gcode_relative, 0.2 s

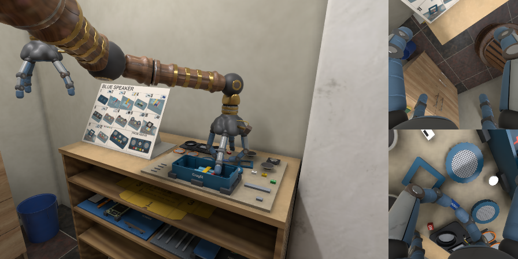R 720 -394 14, -9 1 -100, 3 100 0, 17, tips 0 -18 163, 140 0 162, 0 19 163, -137 0 165. L 610 296 261, 0 0 -100, 0 -100 0, 195, tips 0 110 179, 110 0 179, 0 -110 179, -110 0 179. Camera -52 -509 373, 91 29 -29, 30 -95 1

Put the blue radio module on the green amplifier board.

T1 G91 G1 X-1.9 Y-0.7 Z24.9 A0.3 B0.1 C2.4 S2.1
T1 M100 (index) -4.9 0.1 3.6
T1 M100 (ring) 3.1 0.0 3.0
T2 G91 G1 X0.0 Y0.1 Z0.0
